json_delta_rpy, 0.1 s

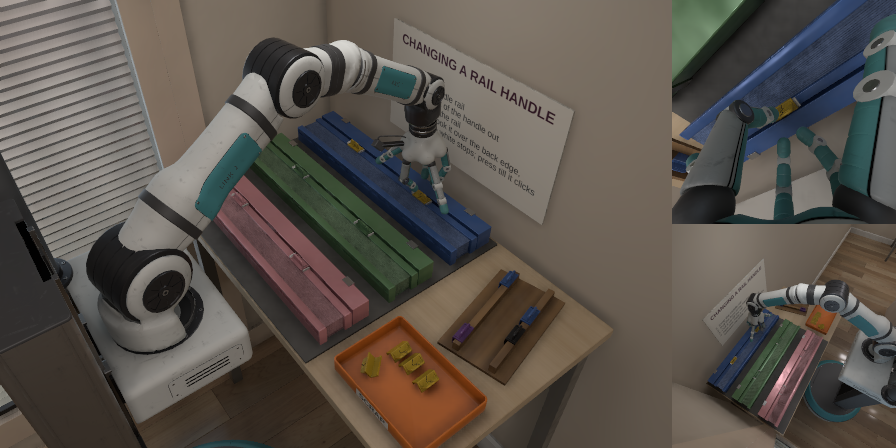R 742 128 52, 9 0 -100, 100 1 9, 32, tips 0 -24 147, 113 -37 129, 15 20 146, -14 19 147, -111 -36 131. Base. Camera -37 -654 942, 41 60 -68, 81 -58 -3

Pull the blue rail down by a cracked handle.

{"arm": {"position": {"x": -0.2, "y": -1.0, "z": -8.2}, "grip": 0.15}}
